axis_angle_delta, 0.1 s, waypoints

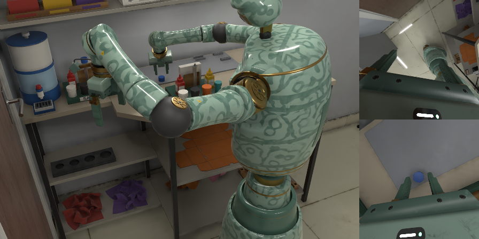R 627 -339 60, 14 -32 -94, -87 -49 4, 44. L 413 410 324, 0 0 -100, 0 -100 0, 110. Base. Camera -135 1150 889, 34 -76 -56, -92 -39 -3

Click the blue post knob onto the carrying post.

right position: 0.3 -0.1 -0.6; rotation: 0.25 -0.82 0.52 0.7
left position: -0.1 0.0 0.0
base: 0.0 0.0 0.1
